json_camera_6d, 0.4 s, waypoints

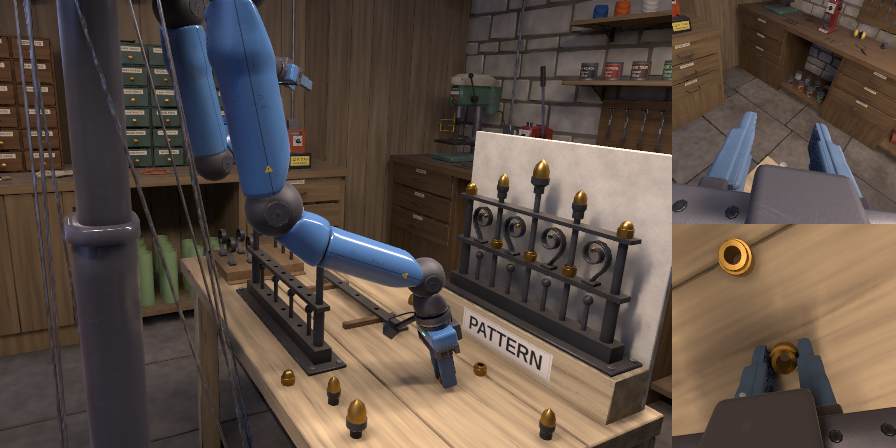R 221 307 1050, 24 92 30, 21 25 -94, 26. L -110 -429 1605, 45 8 89, 88 15 -45, 50. Base. Camera 573, 3 -97 -25
{"right": {"position": [0.221, 0.307, 1.050], "rotation": [0.948, -0.287, 0.137, 0.213, 0.255, -0.943], "gripper": 0.026}, "left": {"position": [-0.110, -0.429, 1.605], "rotation": [0.168, -0.986, 0.003, 0.878, 0.149, -0.454], "gripper": 0.050}, "base": [0.000, 0.000, 0.000]}

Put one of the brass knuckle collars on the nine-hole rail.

{"right": {"position": [0.217, 0.289, 1.048], "rotation": [0.947, -0.289, 0.141, 0.217, 0.254, -0.942], "gripper": 0.000}, "left": {"position": [-0.110, -0.429, 1.605], "rotation": [0.168, -0.986, 0.003, 0.878, 0.149, -0.455], "gripper": 0.050}, "base": [0.000, 0.000, 0.000]}
